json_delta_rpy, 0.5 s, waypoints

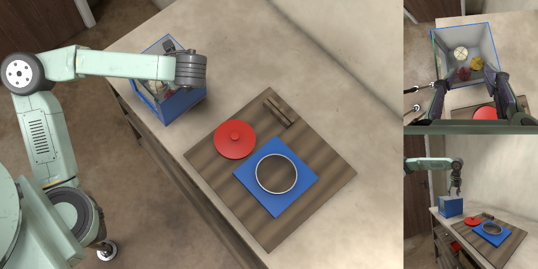R 659 179 1002, 14 49 -86, 98 -17 6, 60. Base. Camera 377 -316 1972, 21 30 -93, 77 -63 -3

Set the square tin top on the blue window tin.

{"arm": {"position": {"x": 17.0, "y": -112.5, "z": 3.2}, "rotation": {"roll": 5.6, "pitch": -2.6, "yaw": -24.3}, "grip": 0.45}, "base": {"forward": -0.1, "left": 0.0, "turn_left": 0.0}}
